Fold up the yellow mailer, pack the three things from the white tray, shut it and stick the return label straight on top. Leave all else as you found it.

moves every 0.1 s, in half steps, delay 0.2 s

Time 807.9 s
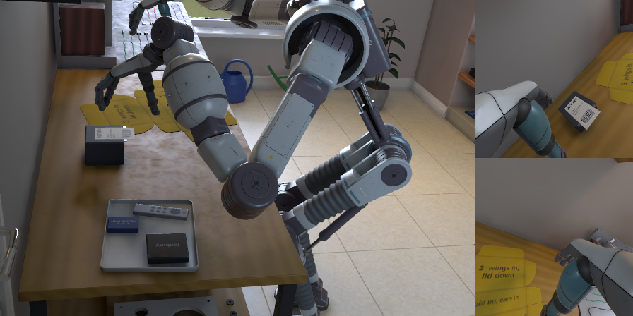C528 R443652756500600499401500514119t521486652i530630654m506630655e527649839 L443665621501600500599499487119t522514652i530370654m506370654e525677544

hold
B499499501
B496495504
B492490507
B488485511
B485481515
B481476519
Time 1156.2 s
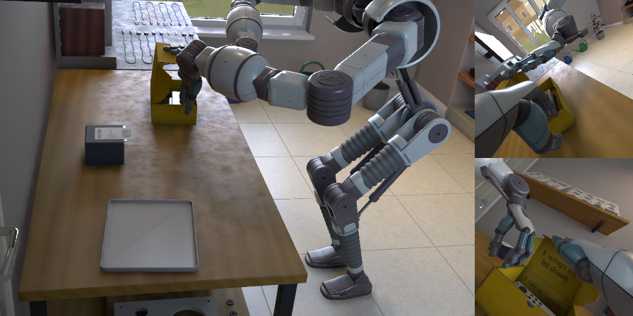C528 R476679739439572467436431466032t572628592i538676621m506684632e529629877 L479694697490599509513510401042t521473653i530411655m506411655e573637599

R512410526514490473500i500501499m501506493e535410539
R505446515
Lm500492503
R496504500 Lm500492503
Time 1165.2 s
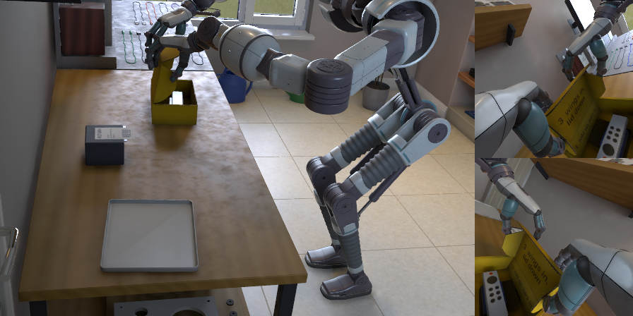C528 R454667751470592476433462436060t520518653i530598654m506598654e535606884 L459670706465593515582538457059t520482653i530403655m506402654e573631598

R535538504494500532500e526568527 L534536506497500531500e543570488
R533538504495500530500 L532538506498500529500e541572494
R531538503t502501500 L531538503497500518500t502499500
R529532502t502501501 L528534504
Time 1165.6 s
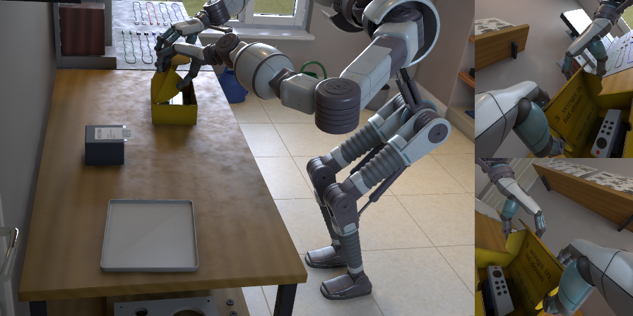C528 R460673752452584474442447438060t521517653i530599654m506598654e540620889 L466676708447584512573553456060t521482653i530402655m506402654e581644595

R526530503 L525530503500500500500
R526530503499500497500i500498501 L525530503501500496500
R524528505500500494500t502502500 L523528502501500492500
R520526503501500492500 L520526503501500492500
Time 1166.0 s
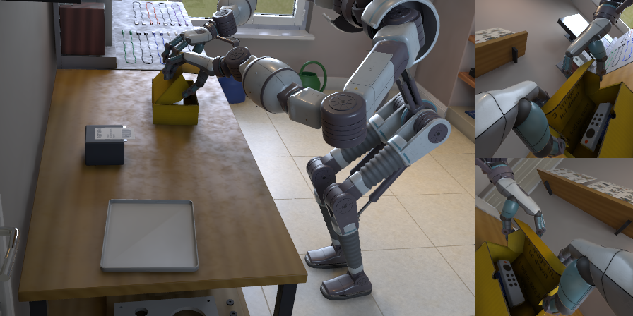C528 R466679753450582473444445438061t521517654i530599655m506598654e543624891 L471682708445582512571554455060t521482653i530401655m506402654e585650595

R513518500 L512518502500500494500i501502499
R504510500501500496500
R500502500i500497499 Li500503499
Li500503500
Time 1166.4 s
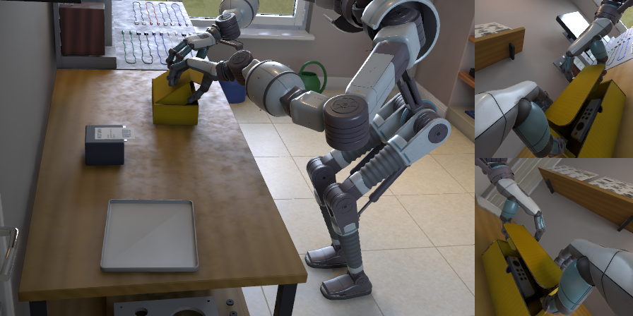C528 R469683753453584473442448438060t521518654i530599655m506598654e543625891 L474686709448585513573552456060t522482653i530401654m506402654e586651594

R504494501500498500500 L500500500499500497500t501498500
R519466511502494501500 L498496499496504488500
R537436522506486502500t501502499 L496492499491510478500
R547438524509476503500i501500500 L494488498488514470500i500504500
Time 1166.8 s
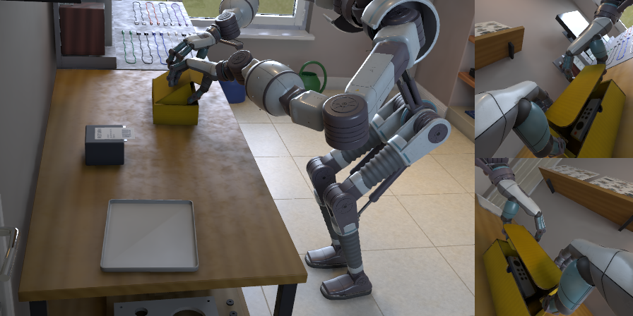C528 R470681754454584473443448436059t522518654i530597654m506598654e545624893 L474686708451586512574549454060t522482653i530401654m506402654e585649594

R547460517511468504500t500500499i500501500e542454531 L495488496488514468500e455402507
R545482512513464505500t499499500i500502500e534458523 L493488497488512468500t500498500i500504501e459408508
R544490508512464507500e530458517 L491490497488512468500t499500500e458418514
R551500502512462509500 L491490497488514468500
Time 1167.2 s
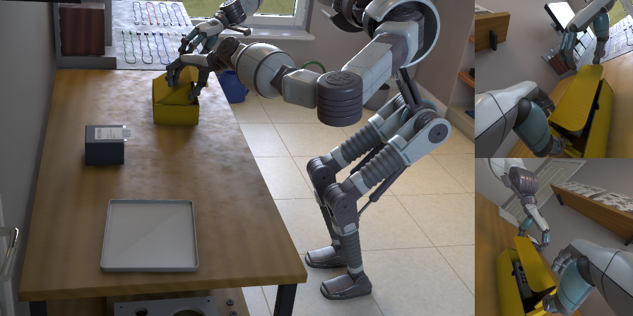C528 R480671758456585470459452423058t522519653i530597654m506598654e554615899 L474684708471595509578529444058t522481653i530402654m506402654e577631595

R555506495512462509500t500499500 L491490497488514468500i500503500
R558516481512464509500 L492492499488512468500t500501500
R557522461512466507500e471470481 L492492499490512471500i500503499
R544528433511472504500e439490458 L496496500494508481500e476484519
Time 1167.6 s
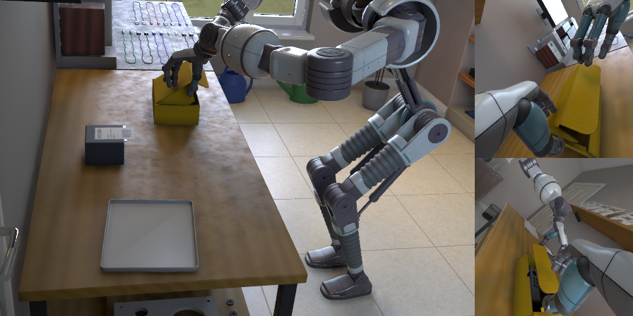C528 R492672756458584466484456412059t522518653i530598654m506598654e556608901 L473682707492600503576508435058t521481653i530402655m506402654e568618600

R528530408507480503500e412506439
R512532393504486500500e400526424 Le497504503
R500528396503492499500e408534425
R497518433500496500500 Li500501500e500492500
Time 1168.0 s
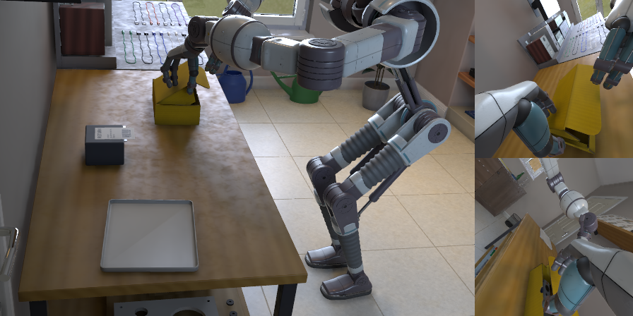C528 R498678740461585465499462408059t522518653i530598654m506598654e541609889 L472681707501600500574500433058t521482653i530403654m506402654e565617603

R498506476
hold
Li501500500
hold
